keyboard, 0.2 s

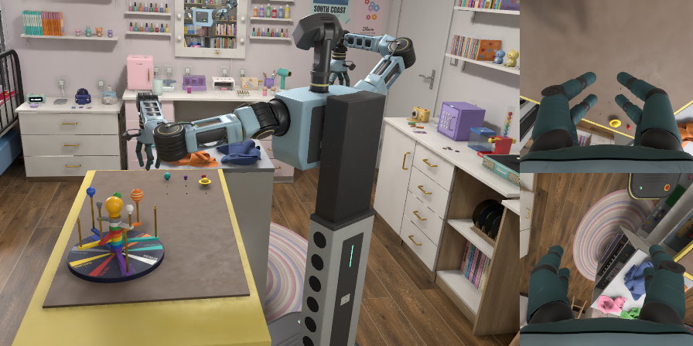R 351 394 2088, 0 100 0, -76 0 -65, 112, tips 19 -66 131, 19 66 131, -19 66 131, -19 -66 131. L -360 597 1599, 0 100 -1, -64 1 77, 27, tips 19 22 132, 19 -21 131, -19 -21 131, -19 21 131. Base. Camera 766, 2 36 93, 100 -5 0

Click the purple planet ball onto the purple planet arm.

L> d20 f16 w48 e6 x2 thumb 0 -1 0
